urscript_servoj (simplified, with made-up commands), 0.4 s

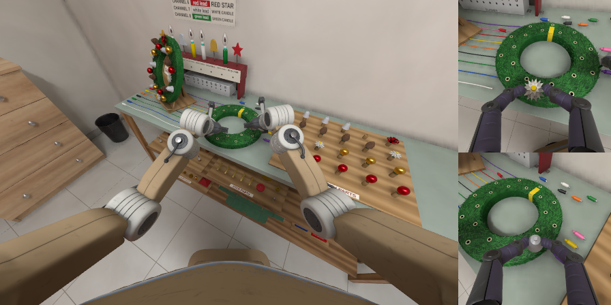R joints 38 -8 -21 79 9 -72 93, 623 -111 99, 69 13 -71, 18 -98 0, 15, tips 0 -15 145, 0 17 146. L joints 38 -9 -29 78 8 -71 100, 605 54 93, 69 -17 -71, -24 -97 0, 28, tips 0 21 145, 0 -23 146. Torso joints 476. Base. Head 0 50. Camera 101 0 541, 64 0 -77, 0 -100 0
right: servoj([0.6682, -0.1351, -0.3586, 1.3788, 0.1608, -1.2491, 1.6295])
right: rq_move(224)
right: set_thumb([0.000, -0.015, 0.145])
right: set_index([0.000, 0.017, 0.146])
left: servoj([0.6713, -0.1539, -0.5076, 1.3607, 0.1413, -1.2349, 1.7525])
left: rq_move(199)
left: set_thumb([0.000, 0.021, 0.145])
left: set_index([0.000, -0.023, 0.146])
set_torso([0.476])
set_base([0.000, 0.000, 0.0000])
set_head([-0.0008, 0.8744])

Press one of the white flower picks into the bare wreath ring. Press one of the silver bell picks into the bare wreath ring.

right: servoj([0.6386, -0.1350, -0.3586, 1.3428, 0.1626, -1.1827, 1.6264])
right: rq_move(253)
right: set_thumb([0.000, 0.016, 0.126])
right: set_index([0.000, -0.028, 0.115])
left: servoj([0.6476, -0.1538, -0.5134, 1.3168, 0.1473, -1.1681, 1.7510])
left: rq_move(229)
left: set_thumb([0.000, -0.011, 0.128])
left: set_index([0.000, 0.024, 0.117])
